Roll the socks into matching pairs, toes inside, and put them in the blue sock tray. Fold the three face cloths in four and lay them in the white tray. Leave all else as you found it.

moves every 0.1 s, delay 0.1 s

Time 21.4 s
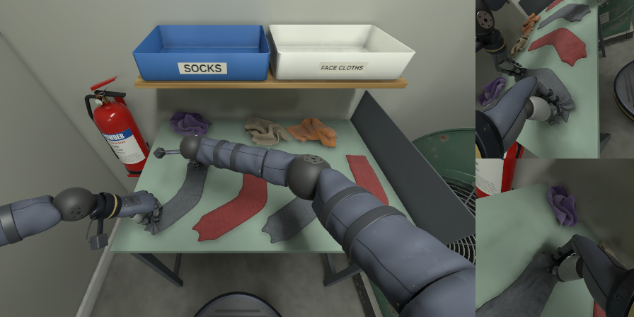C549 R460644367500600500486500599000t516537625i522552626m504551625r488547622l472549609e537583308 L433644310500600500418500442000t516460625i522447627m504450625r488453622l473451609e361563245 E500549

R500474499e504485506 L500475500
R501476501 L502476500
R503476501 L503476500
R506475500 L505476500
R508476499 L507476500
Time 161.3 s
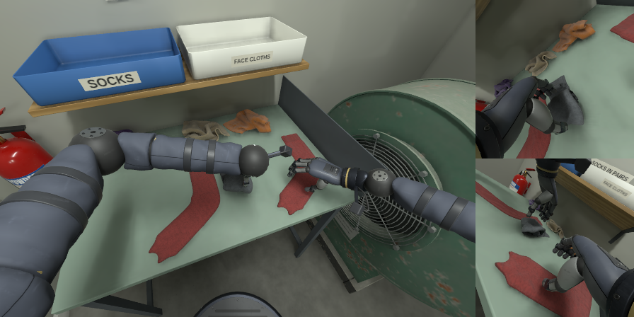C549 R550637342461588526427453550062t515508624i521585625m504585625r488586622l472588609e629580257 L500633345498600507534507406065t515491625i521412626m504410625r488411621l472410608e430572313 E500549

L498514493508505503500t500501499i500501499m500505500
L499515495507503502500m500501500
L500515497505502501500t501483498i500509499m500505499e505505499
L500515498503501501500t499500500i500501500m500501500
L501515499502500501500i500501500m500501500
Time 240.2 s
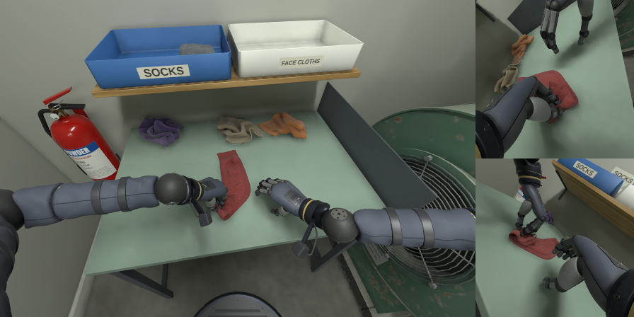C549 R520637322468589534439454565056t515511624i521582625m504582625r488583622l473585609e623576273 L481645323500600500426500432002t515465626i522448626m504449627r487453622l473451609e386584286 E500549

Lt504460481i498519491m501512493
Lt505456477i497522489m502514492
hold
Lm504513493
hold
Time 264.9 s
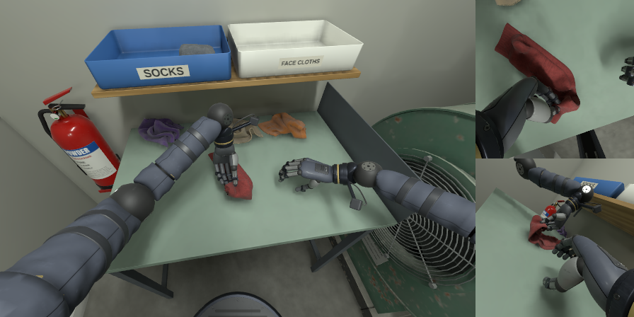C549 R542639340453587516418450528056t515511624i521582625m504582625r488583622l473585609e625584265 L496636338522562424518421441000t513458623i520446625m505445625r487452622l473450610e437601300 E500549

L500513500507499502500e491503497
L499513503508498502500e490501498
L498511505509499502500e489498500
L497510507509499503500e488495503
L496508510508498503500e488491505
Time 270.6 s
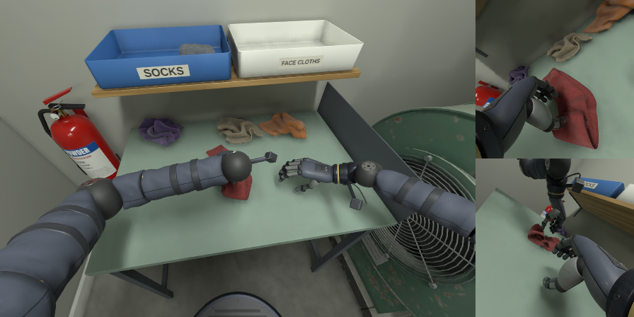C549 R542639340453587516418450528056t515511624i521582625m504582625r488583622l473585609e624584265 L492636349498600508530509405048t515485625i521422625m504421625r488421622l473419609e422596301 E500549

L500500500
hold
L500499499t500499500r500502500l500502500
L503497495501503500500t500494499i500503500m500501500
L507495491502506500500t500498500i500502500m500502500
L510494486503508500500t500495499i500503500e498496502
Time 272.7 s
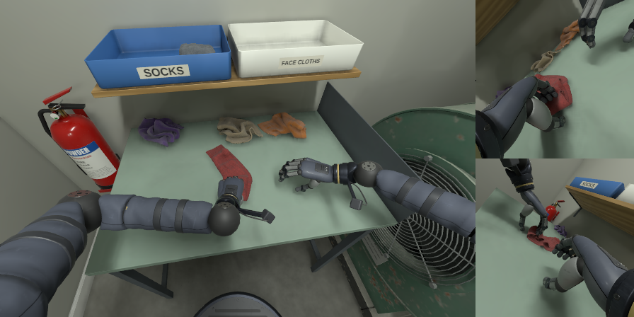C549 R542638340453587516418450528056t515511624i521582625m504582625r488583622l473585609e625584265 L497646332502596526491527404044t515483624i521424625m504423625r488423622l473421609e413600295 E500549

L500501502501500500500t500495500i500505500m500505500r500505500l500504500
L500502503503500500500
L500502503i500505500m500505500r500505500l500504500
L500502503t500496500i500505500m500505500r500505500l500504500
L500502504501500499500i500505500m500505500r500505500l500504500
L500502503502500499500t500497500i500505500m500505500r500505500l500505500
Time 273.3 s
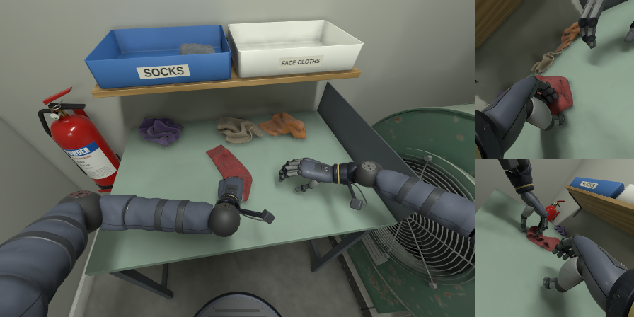C549 R542638340453587516418450528056t515511624i521582625m504582625r488583622l473585609e625584265 L498646333503596529491529405032t515477624i521430625m504430625r488430622l472427609e413601295 E500549

L500502502504500500500t500497500i500505500m500505500r500505500l500505500
L500503502507500500500t500497500i500505500m500505500r500505500l500505500
L500503502509500499500t500497500i500505500m500505500r500505500l500505500
L500503501510500499500t500497501i500505500m500505500r500505500l500505500
L499503502511500499500i500506500m500505500r500505500l500506500
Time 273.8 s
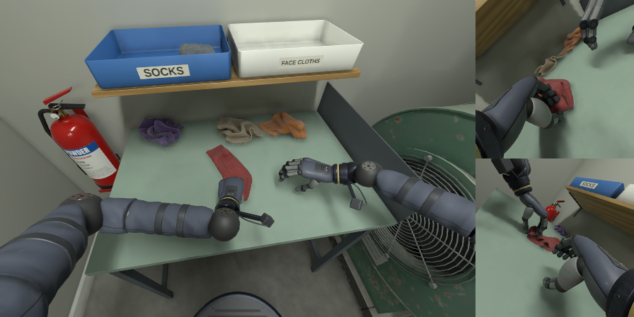C549 R542638340453587516418450528056t515511624i521582625m504582625r488583622l473585609e625584265 L498646335504591541491541409017t516470624i521438626m504438625r488438622l472435609e413603293 E500549

L500503502510500499500t499497501i500506500m500506500r500505500l500506500e502504497
L500502502506499499500t499496500i500506500m500506500r500505500l500506500
L500501503t499496500i500506500m500506500r500505500l500506500
Lt500495500i500507500m500506500r500506500l500506500
Lt500495500i500508499m501507499r500506500l500506500
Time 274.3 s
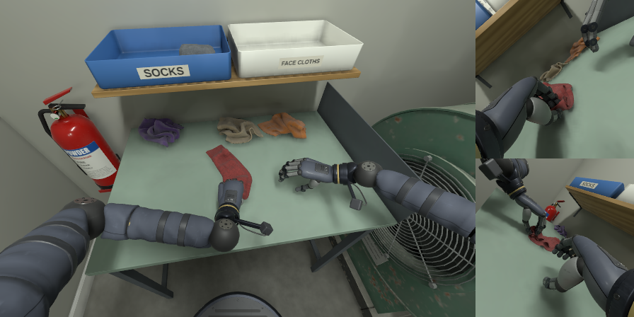C549 R542639340453587516418450528056t515511624i521582625m504582625r488583622l473585609e624584265 L498646336505587550492550414007t515467625i521445626m503445626r487444622l472443610e413604293 E500549

Li500508498m501508499r500506500l501506500
L500501501t500490497i499508497m501505497r500506499l501505500
Lt502475490i498515494m501509495
Lt504462482i497522490m501512493
Lt505459479i497524488m501513493
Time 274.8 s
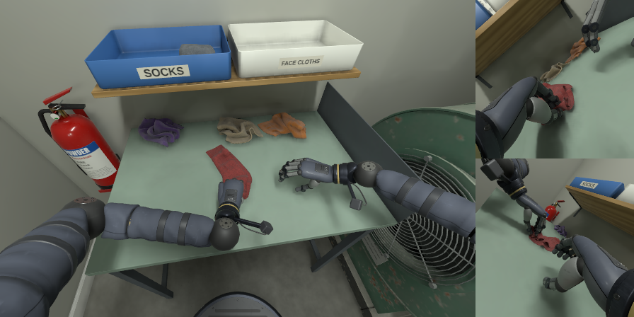C549 R542639340453587516418450528056t515511624i521582625m504582625r488583622l473585609e624584265 L498646336505587550492550414003t516465625i521447626m504448626r487452622l473451610e413604293 E500549

Li497525488
Lm499513493
hold
L500501499
L501499494498500500500
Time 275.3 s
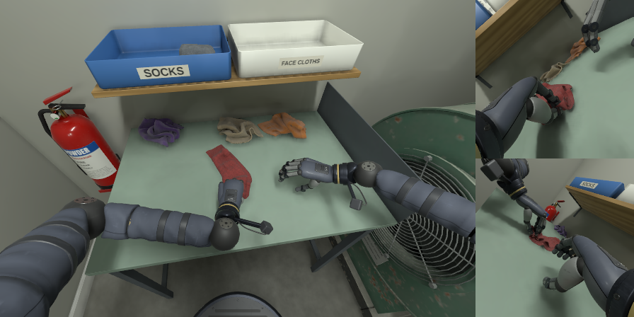C549 R542639340453587516418450528056t515511624i521582625m504582625r488583622l473585609e624584265 L498646336505587550492550414002t516465625i522448626m507448626r487452622l473451610e413604293 E500549

L503496489497500501500
L506496482495500501500
L508496476494500500500e508504501
L509497473493499500500e510505500
L509497472493499501500e513507499
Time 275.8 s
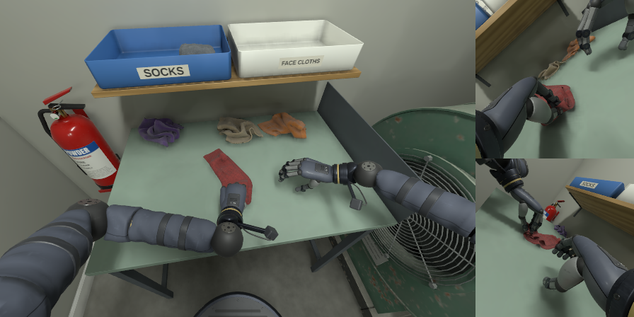C549 R542638340453587516418450528056t515511624i521582625m504582625r488583622l473585609e625584265 L500644327504590543492543410002t516465625i522448626m507448626r487452622l473451610e417605293 E500549

L508498477493499501500
L506498484493499501500
L503496494489498500500
L501493501485497501500
L500490505484497501500
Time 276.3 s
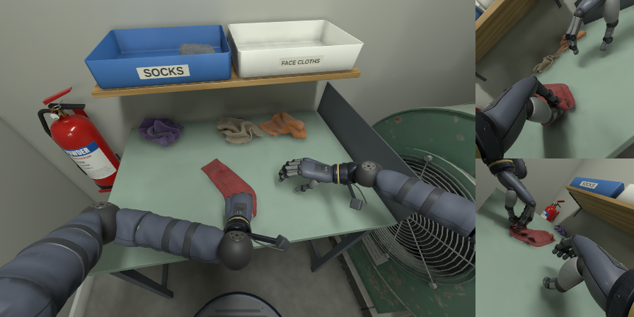C549 R542638340453587516418450528056t515511624i521582625m504582625r488583622l473585609e625584265 L503643318502597524495524403002t516465625i522448626m507449626r487452621l473451610e421607293 E500549

L500489505484497501500
L499490506484496500500e504493508
L499491507484496500500
L499492508484496500500
L498493509484496500500
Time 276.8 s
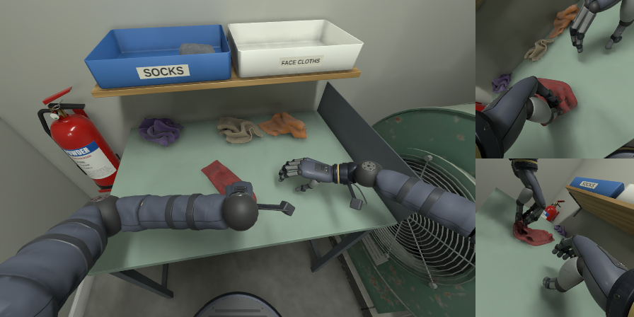C549 R542638340453587516418450528056t515511624i521582625m504582625r488583622l473585609e625584265 L503638320500600498501498400002t516465625i522449626m507449626r487452621l473451610e424604296 E500549

L497494510484495499500
L497495510484495499500
L497496510484495499500
L498497511484496499500e505494505
L498498511484496498500e502489508
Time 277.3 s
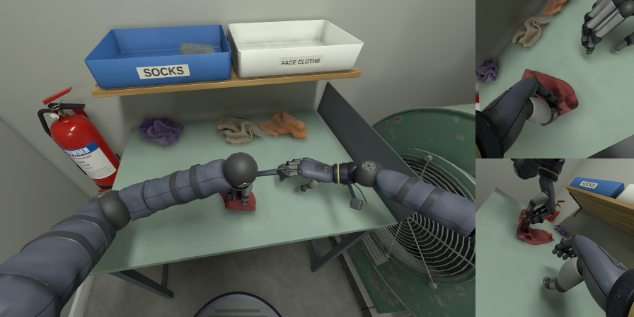C549 R542638340453587516418450528056t515511624i521582625m504582625r488583622l473585609e625584264 L502635324503595469509468406001t516465625i522449626m507449626r487452621l473451610e427603298 E500549

L497498511484495498500e499485510
L496498511484494498500i497523489e499484511
L496498511485495498500e499484510
L497499509488496498500t505459479e499487508
L498500507492497498500e500491505
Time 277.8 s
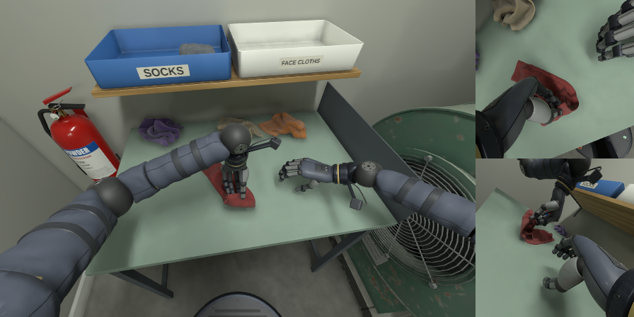C549 R542639340453587516418450528056t515511624i521582625m504582625r488583622l473585609e625584264 L501634329511582444515443419001t515466625i521450625m507450625r487452621l473451610e427595303 E500549

Le500496502
L499500501499500500500
hold
L500500500
hold
L499501503497498499500
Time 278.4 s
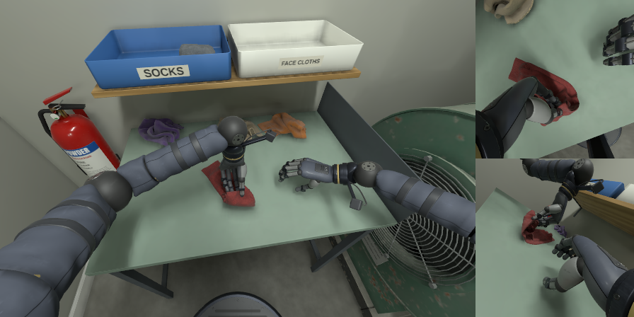C549 R542639340453587516418450528056t515511624i521582625m504582625r488583622l473585609e624584264 L500634330513579440516438423001t515466625i521450625m507450625r487452621l473451610e427594304 E500549

L498503506494495498500
L496506509491492498500
L495508511489490497500
L493509512490490497500
L493509511493490497500
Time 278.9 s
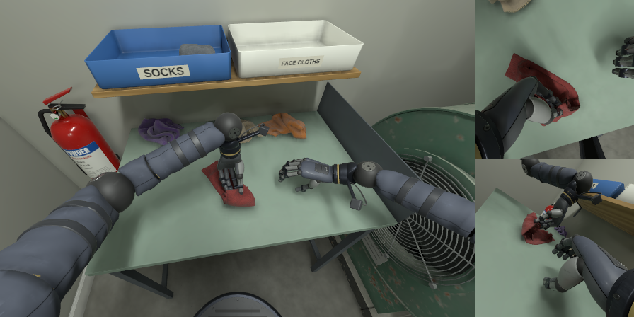C549 R542639340453587516418450528056t515511624i521582625m504582625r488583622l473585609e624584264 L499637335525568431523426436001t515466625i521450625m507450625r487452621l473451610e428595303 E500549

L492509510496489498500
L492509509498489499500
L492509508501490501500
L492509507504490503500
L494508505505492503500
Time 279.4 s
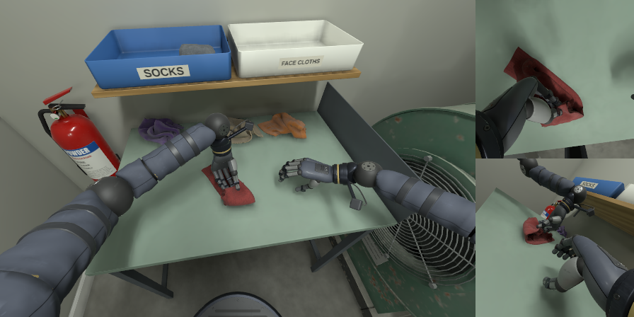C549 R542639340453587516418450528056t515511624i521582625m504582625r488583622l473585609e625584264 L496641339537566435533425443001t514466625i521450625m507450625r487452621l473451610e426597301 E500549

L496506503503495502500
L498503502501497501500
hold
hold
hold
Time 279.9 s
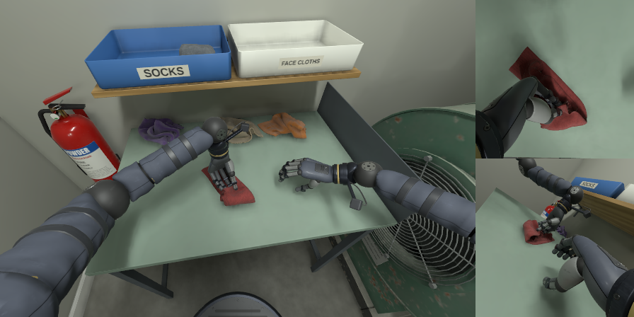C549 R542639340453587516418450528056t515511624i521582625m504582625r488583622l473585609e624584265 L494643341540569440539428443001t514466625i521450625m507449625r487452621l473451610e424598301 E500549

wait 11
L500498499t506460480i497520490m498511494l499499500
L500497499502500501500t504473488i499507497m498503497r499492501l498492501
L499498500507500504500t502498498i500488501m498488500r499480502l497483501
L498499502512500508500t501517500i500478501m500476500r498473500l499476500
L498498503515500510500t501523500i499476498m500478499r500479500l502478499
L498498503516500511500i499481498m500484499r502489499
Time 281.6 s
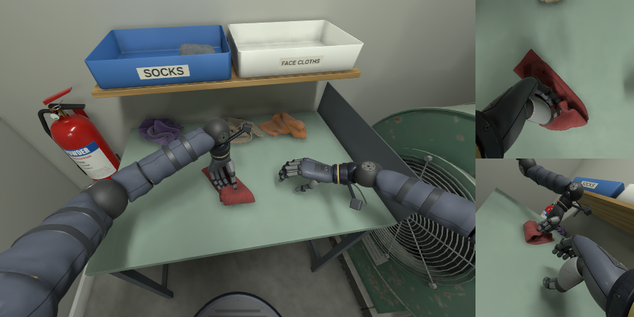C549 R542639340453587516418450528056t515511624i521582625m504582625r488583622l473585609e625584265 L493643342533581451545441433031t515476625i522431626m504429625r486428622l471428610e423597301 E500549

L498499503516500511500t500508500i499492499m500494500r502496499l502493499
L498499503515500510500t500501500
L498500502515500510500t500498500r500499500e501495504
L499500501515500510500i500501500m500501500
L499500501513500508500
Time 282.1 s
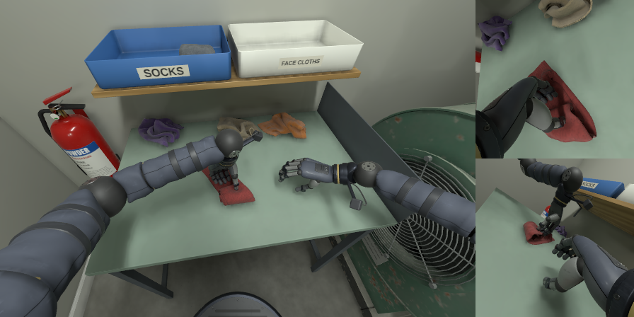C549 R542638340453587516418450528056t515511624i521582625m504582625r488583622l473585609e625584265 L492643344517595475553469421046t515483624i521423625m504423625r488423622l473421609e424595302 E500549

L499500501510500506500
L498500502506500505500
L499500502504500503500
L499500502503500502500
L499500502503500502500
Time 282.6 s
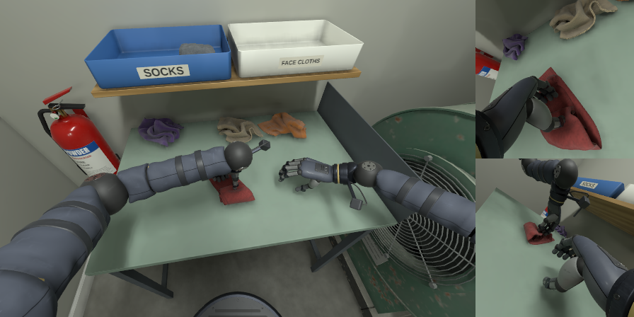C549 R542638340453587516418450528056t515511624i521582625m504582625r488583622l473585609e625584264 L491643346508599489555486418044t515483624i521423625m504424625r488423622l473421609e425595303 E500549

L498500502
L499500502501500501500
L499500501
hold
hold
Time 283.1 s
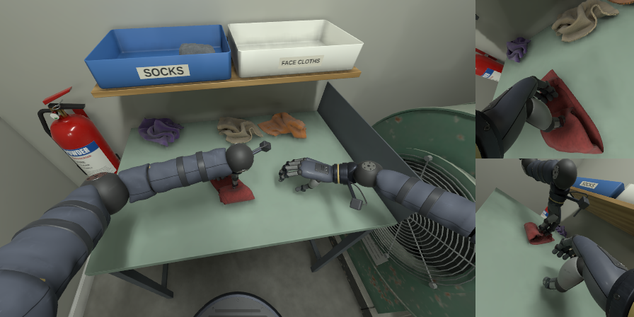C549 R542638340453587516418450528056t515511624i521582625m504582625r488583622l473585609e625584264 L490643347506599491555489417044t515483624i521423625m504424625r488423622l473421609e425594303 E500549

hold
L500496499502501501500
L500491499503502502500
L501486498504503502500
L502485496505504503500
L504486493507506504500
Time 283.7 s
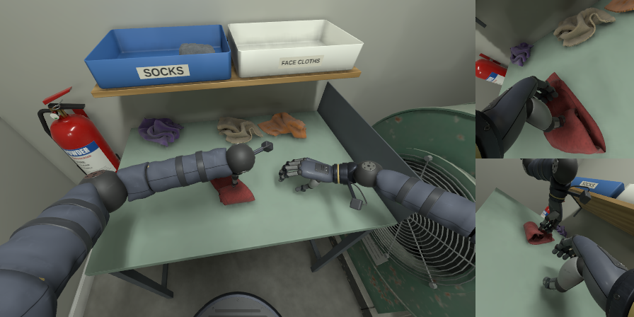C549 R542638340453587516418450528056t515511624i521582625m504582625r488583622l473585609e625584264 L490638346502600497552496415044t515483624i521423625m504424625r488423622l473421609e425593304 E500549

L507487489508508504500
L508490484508509504500e501494503
L509493482508509504500
L508496482507509503500
L507499482506508503500
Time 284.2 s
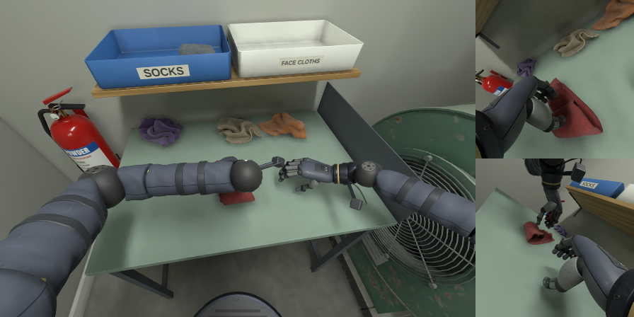C549 R542638340453587516418450528056t515511624i521582625m504582625r488583622l473585609e624584265 L495633338496599513536513408044t515483624i521423625m504424625r488423622l473421609e425591305 E500549

L506503482506508502500
L506505483506508502500
L504504486505507502500
L503504490503505501500
L501503495
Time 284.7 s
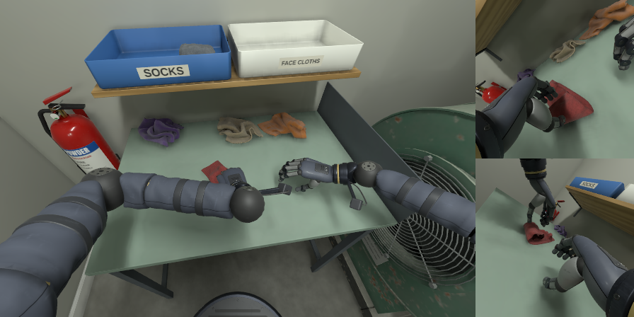C549 R542638340453587516418450528056t515511624i521582625m504582625r488583622l473585609e624584265 L497635331494597522525523406044t515483624i521423625m504424625r488423622l473421609e425592304 E500549

L500501498
hold
hold
L501504499501500500500
L501508499503500501500
L502512498504501501500e505502500
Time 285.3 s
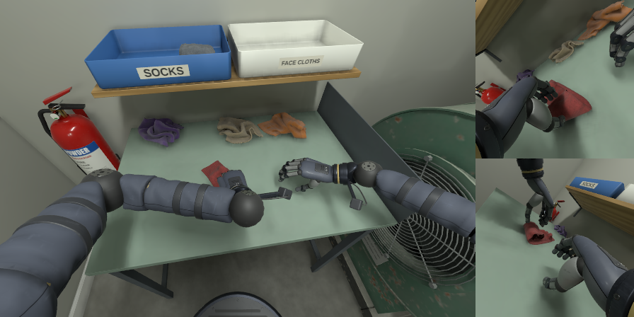C549 R542638340453587516418450528056t515511624i521582625m504582625r488583622l473585609e625584265 L497637331494597524525524406044t515483624i521423625m504424625r488423622l473421609e426594304 E500549

L503514498504501501500
L503515498505501501500
L502515497505500501500
L502512498504500501500
L502509499503501501500
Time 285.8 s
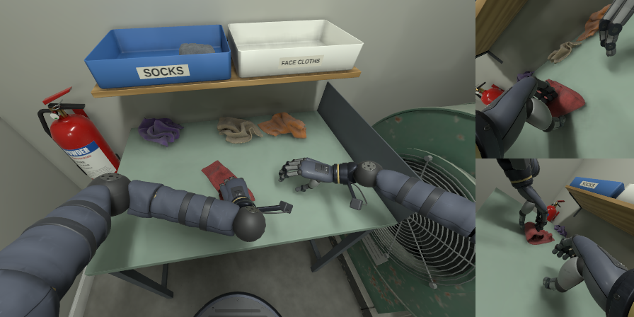C549 R542638340453587516418450528056t515511624i521582625m504582625r488583622l473585609e625584264 L498644330493595531523532408044t515483624i521423625m504424625r488423622l473421609e429596303 E500549

hold
L500501499500500500500
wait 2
Li501501500
L500501501t500495500i500505500m500505500r500505500l500504500
L499502502502500500500
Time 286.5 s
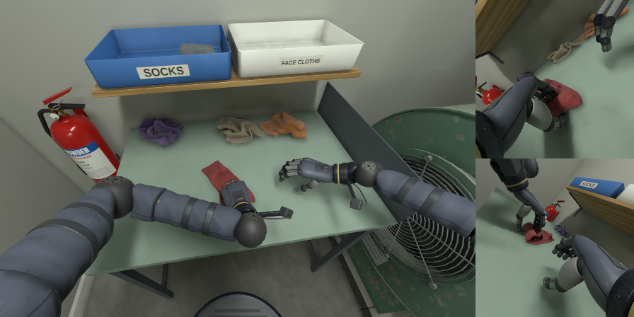C549 R542638340453587516418450528056t515511624i521582625m504582625r488583622l473585609e625584265 L499645330492594533522533408044t515482624i521424625m504424625r487423622l473421609e429597302 E500549

L499502503503500501500i500505500m500505500r500505500l500504500
L499502503t500496500i500505500m500505500r500506500l500505500
L499502503i500505500m500505500
L499502503502500500500t500497500i500505500m500505500r500506500l500505500
L499502503504500501500t500497500i500505500m500505500r500506500l500505500
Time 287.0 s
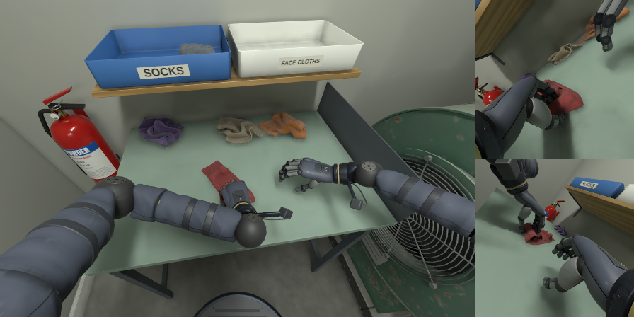C549 R542638340453587516418450528056t515511624i521582625m504582625r488583622l473585609e625584265 L498646331491593536522537410029t515475624i521432625m504432625r487432622l473429609e429597302 E500549

L499503502506500501500t500497500i500505500m500505500r500506500l500505500
L499503502508500502500t499497500i500505500m500505500r500506500l500505500
L499503502510500503500t499497500i500506500m500505500r500506500l500505500e509500501
L499503502510500503500t499497501i500506500m500505500r500506499l500505500
L499502503507500502500t500497501i500507500m500506500r500507499l500505500
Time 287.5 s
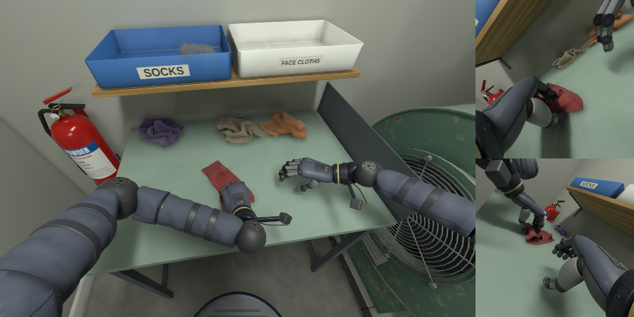C549 R542638340453587516418450528056t515511624i521582625m504582625r488583622l473585609e625584265 L498646333489587548520550416018t515471624i521437626m504438626r487440622l473436609e432597303 E500549

L499501503t500496500i500507499m500506499r500506499l500505500
L499501503t500494500i500508499m500506499r500506500l500505500
L499501503t500498499i500508499m500507499r500506500l500505500
L499500503i500508499r500506500l500505500
Lt500498499i500509498m500507499r501507499l500506500
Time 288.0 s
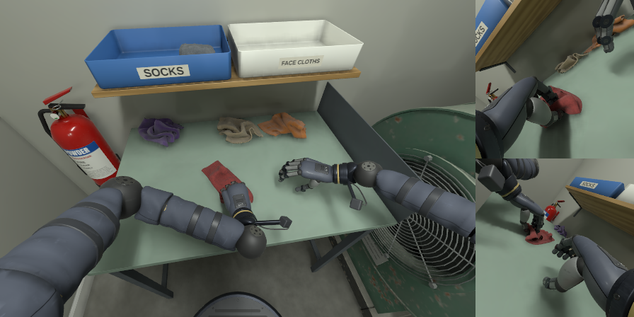C549 R542638340453587516418450528056t515511624i521582625m504582625r488583622l473585609e625584265 L498645334488585552520553418012t515471625i521443627m504444626r487447622l472444609e432597303 E500549

L499501501i500509498m500507499l500506500
Li500504499m500507499l500505500
Lt500492498i499505498m500503498
Lt501476493i498513495m501507496r500502499
Lt503462486i498519492m501511494
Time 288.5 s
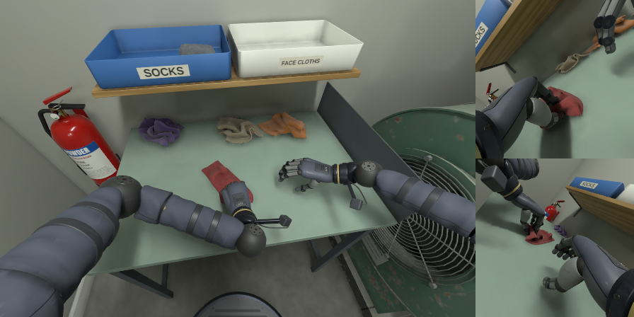C549 R542638340453587516418450528056t515511624i521582625m504582625r488583622l473585609e624584265 L498645334488584552520554418011t515474625i521449626m504448626r487451622l472451610e432597303 E500549

Lt505456480i498522489m501513493
hold
Lt506457480i498524489m501514493
hold
L499500501497499499500r502507497
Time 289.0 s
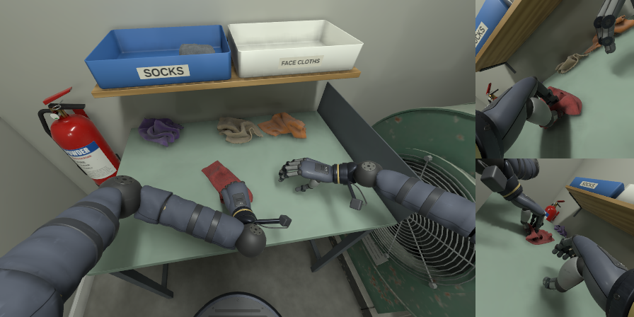C549 R542638340453587516418450528056t515511624i521582625m504582625r488583622l473585609e624584265 L498645334488584552520553418007t515469625i521447626m504447627r487450623l472451609e432597303 E500549

L499497501493499498500t505458480i497525488m501515492
L499493503488499497500
L499490504484498496500
L498489505483498495500t505457479i497526487m504514493
L498489505483498495500e490491503
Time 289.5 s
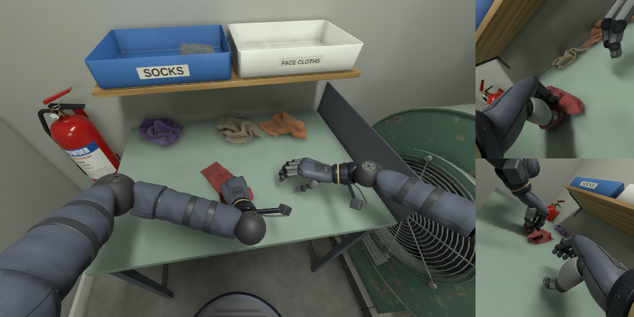C549 R542638340453587516418450528056t515511624i521582625m504582625r488583622l473585609e624584264 L497642335492595532525533409006t515470625i521448626m502450626r488453622l472451609e427595303 E500549

L498490506483497495500e491490504
L497491507483497495500
L496492507483497495500
L496492508483497495500
L495493509483497494500
